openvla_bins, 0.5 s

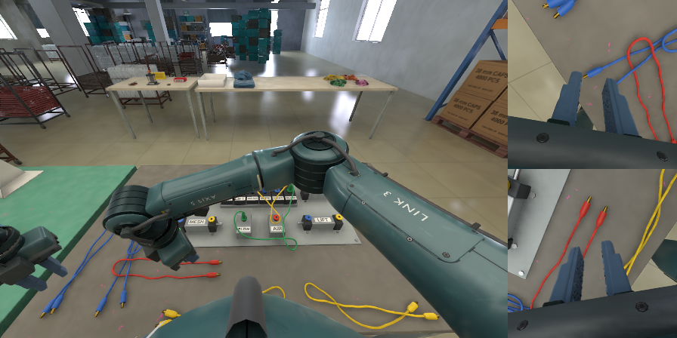R -155 204 413, 16 67 72, 66 47 -59, 21. L -457 245 380, 0 78 63, 62 -49 62, 24. Base. Head -2 39. Camera 581, 0 -78 -63

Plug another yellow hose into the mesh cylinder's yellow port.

92 199 107 93 121 185 49 128 128 128 128 128 128 56 128 128 128 128 128
